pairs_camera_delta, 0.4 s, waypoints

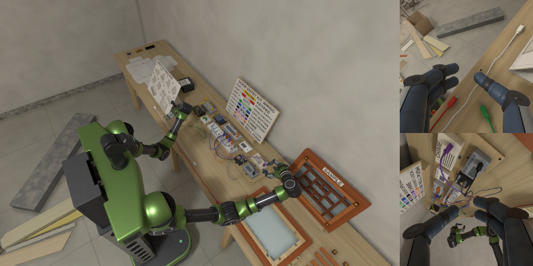R 397 206 1291, -39 -1 92, -42 89 -17, 22, tips 0 -20 145, 12 19 147, -12 19 147. L -244 -130 1664, -77 33 55, 34 -51 79, 22, tips 0 20 145, 12 -20 147, -12 -19 147. Base. Camera 1360, 0 -62 -79

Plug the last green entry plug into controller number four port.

R: position x=+0 y=+0 z=+0 grip=+1 thumb thumb_x=+0 thumb_y=+0 thumb_z=+0 index index_x=+0 index_y=+0 index_z=+0 middle middle_x=+0 middle_y=+0 middle_z=+0 | L: position x=+53 y=+33 z=+48 rotation rx=+0.4 ry=+0.4 rz=-0.2 grip=-1 thumb thumb_x=+0 thumb_y=-1 thumb_z=+0 index index_x=+0 index_y=-1 index_z=+0 middle middle_x=+0 middle_y=-1 middle_z=+0 | base forward=+0 left=+0 turn_left=+0.0
